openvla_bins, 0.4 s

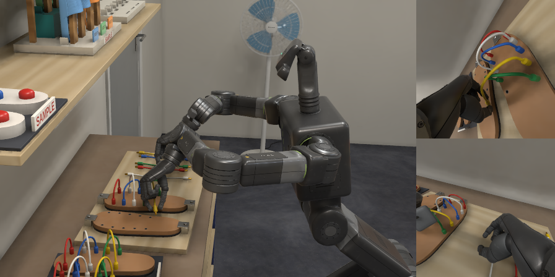R -142 91 2003, -7 99 -11, -99 -6 8, 9, tips 15 29 124, 15 64 125, 6 43 75, -10 40 66, -22 39 59. L -158 202 1780, 9 100 -4, 98 -8 18, 6, tips 15 -32 124, 15 -62 125, 7 -44 74, -10 -41 66, -21 -39 60. Base. Camera 911, 3 -93 -37

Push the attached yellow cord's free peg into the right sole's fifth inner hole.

128 128 128 128 128 128 25 128 128 128 128 128 128 128 128 128 128 128 128 128 128 128 128 128 128 128 128 128 0 128 125 128 128 130 128 128 128 128 128 128 128 128 128 128 128 128 128
